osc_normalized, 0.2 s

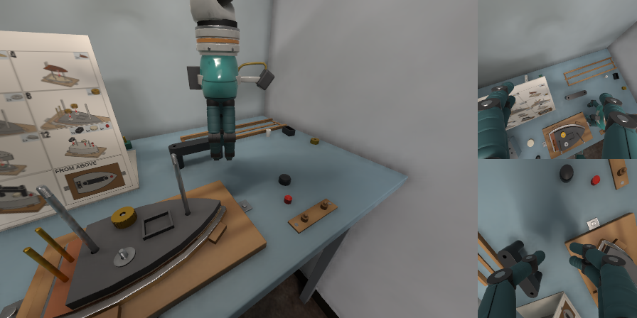R 474 -19 86, 2 2 -100, -100 3 -2, 37, tips 0 -28 146, 12 27 147, -12 26 146. L 539 183 403, 50 -6 -86, -1 -100 6, 126, tips 0 75 145, 12 -74 147, -12 -74 147. Base. Head -8 32. Camera 197 -13 226, 84 -12 -53, -14 -99 0

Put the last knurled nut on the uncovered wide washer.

[0.076, -0.162, -0.014, 0.002, 0.002, -0.337, 0.42, 0.000, 0.000, 0.000, 0.000, 0.000, 0.000, 0.000, 0.000, 0.000, 0.000, 0.000, 0.000, 0.000, 0.000, 0.000, -1.00, 0.000, 0.000, 0.000, 0.000, 0.000, 0.000, 0.000, 0.000, 0.000, 0.000, 0.000, 0.000, 0.000, 0.000]
